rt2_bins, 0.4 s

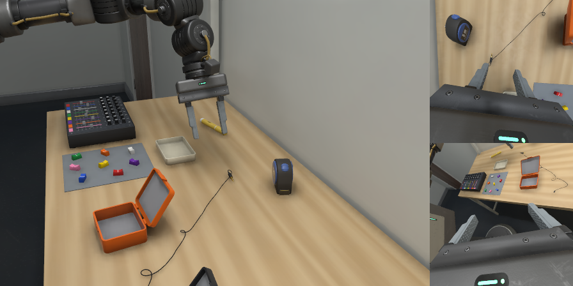R 450 -118 1078, 6 81 -58, 93 -26 -28, 110. L 686 386 914, 31 -25 -92, -80 -59 -11, 54. Camera 1036 -353 1276, -37 82 -43, 91 41 -1

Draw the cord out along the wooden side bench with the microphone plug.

0 128 128 128 128 128 128 0 114 122 151 128 129 128 115
